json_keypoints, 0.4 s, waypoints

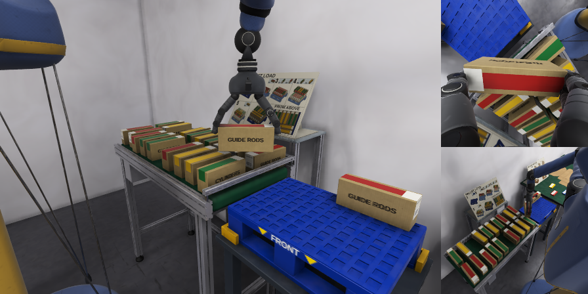R 383 -643 196, 0 1 -100, -30 95 1, 152, tips 0 -97 173, 15 100 172, -15 100 172. Base. Camera -343 -879 372, 87 39 -30, 41 -91 -2
{"arm": {"points": [383.0, -644.0, 316.3, 408.8, -725.5, 195.8, 357.6, -561.0, 196.9], "thumb": [0.0, -97.0, 173.0], "index": [15.2, 100.2, 172.0], "middle": [-15.2, 99.9, 171.9]}, "base": [0.0, 0.0, 0.000]}

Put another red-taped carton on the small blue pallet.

{"arm": {"points": [344.9, -765.1, 314.6, 348.0, -851.2, 194.7, 342.8, -679.0, 194.5], "thumb": [0.0, -64.5, 183.1], "index": [15.2, 75.0, 181.2], "middle": [-15.2, 72.9, 181.9]}}
